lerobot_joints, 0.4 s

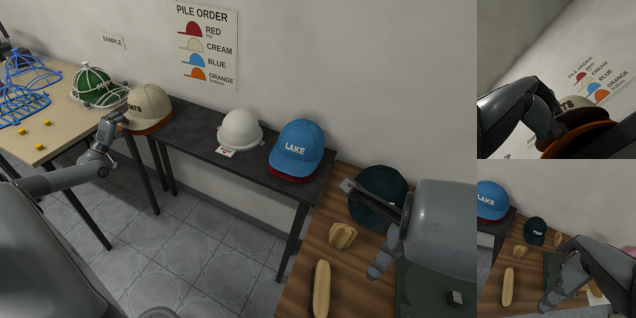R joints 51 132 -41 115 -70 58 -152, 455 -376 284, 0 1 -100, 97 -25 0, 96, tips 17 -13 122, 29 106 123, 6 107 125, -18 107 121. L joints -22 53 -3 96 65 53 -17, 511 559 67, 97 24 -10, -11 2 -99, 8, tips 17 -13 124, 23 -36 107, 6 -39 105, -12 -37 102. Torso joints 576. Base. Camera 156 -299 656, 55 45 -70, 64 -77 1
{"right_j1.pos": 51.2, "right_j2.pos": 132.1, "right_j3.pos": -41.2, "right_j4.pos": 115.3, "right_j5.pos": -69.6, "right_j6.pos": 58.5, "right_j7.pos": -152.1, "right_grip.pos": 100, "right_thumb_x.pos": 16.9, "right_thumb_y.pos": -12.7, "right_thumb_z.pos": 121.9, "right_index_x.pos": 29.1, "right_index_y.pos": 106.0, "right_index_z.pos": 123.5, "right_middle_x.pos": 5.6, "right_middle_y.pos": 107.0, "right_middle_z.pos": 124.6, "right_ring_x.pos": -18.0, "right_ring_y.pos": 106.8, "right_ring_z.pos": 121.1, "left_j1.pos": -22.4, "left_j2.pos": 53.0, "left_j3.pos": -3.1, "left_j4.pos": 96.2, "left_j5.pos": 64.5, "left_j6.pos": 52.8, "left_j7.pos": -17.5, "left_grip.pos": 9, "left_thumb_x.pos": 16.8, "left_thumb_y.pos": -12.7, "left_thumb_z.pos": 123.7, "left_index_x.pos": 22.9, "left_index_y.pos": -36.2, "left_index_z.pos": 107.0, "left_middle_x.pos": 5.6, "left_middle_y.pos": -38.7, "left_middle_z.pos": 104.8, "left_ring_x.pos": -12.1, "left_ring_y.pos": -36.8, "left_ring_z.pos": 101.5, "t1.pos": 576.1, "forward.pos": 0.0, "left.pos": 0.0, "turn_left.pos": 0.0}

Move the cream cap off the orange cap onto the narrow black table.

{"right_j1.pos": 51.2, "right_j2.pos": 132.0, "right_j3.pos": -41.1, "right_j4.pos": 115.3, "right_j5.pos": -69.7, "right_j6.pos": 58.5, "right_j7.pos": -152.1, "right_grip.pos": 100, "right_thumb_x.pos": 16.8, "right_thumb_y.pos": -12.7, "right_thumb_z.pos": 121.9, "right_index_x.pos": 29.1, "right_index_y.pos": 105.9, "right_index_z.pos": 123.5, "right_middle_x.pos": 5.6, "right_middle_y.pos": 107.0, "right_middle_z.pos": 124.6, "right_ring_x.pos": -18.0, "right_ring_y.pos": 106.8, "right_ring_z.pos": 121.1, "left_j1.pos": -21.9, "left_j2.pos": 52.8, "left_j3.pos": -3.5, "left_j4.pos": 95.5, "left_j5.pos": 64.1, "left_j6.pos": 53.8, "left_j7.pos": -17.0, "left_grip.pos": 13, "left_thumb_x.pos": 16.4, "left_thumb_y.pos": -7.2, "left_thumb_z.pos": 124.5, "left_index_x.pos": 23.0, "left_index_y.pos": -36.8, "left_index_z.pos": 107.0, "left_middle_x.pos": 5.6, "left_middle_y.pos": -38.6, "left_middle_z.pos": 104.6, "left_ring_x.pos": -12.5, "left_ring_y.pos": -37.0, "left_ring_z.pos": 101.8, "t1.pos": 576.1, "forward.pos": 0.1, "left.pos": 0.0, "turn_left.pos": 0.0}
